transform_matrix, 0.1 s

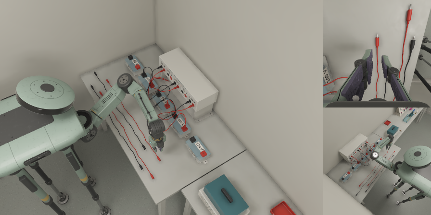R 544 -278 122, 0 1 -100, -100 0 0, 19. Base. Camera 164 -962 1669, 29 49 -82, 86 -52 0
matrix: 0.004 -1.000 0.003 0.544 -1.000 -0.004 0.007 -0.278 -0.007 -0.003 -1.000 0.122; gripper: 0.019
base: 0.000 0.000 0.000

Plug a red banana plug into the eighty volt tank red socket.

matrix: 0.005 -1.000 0.001 0.544 -1.000 -0.005 0.006 -0.278 -0.005 -0.001 -1.000 0.109
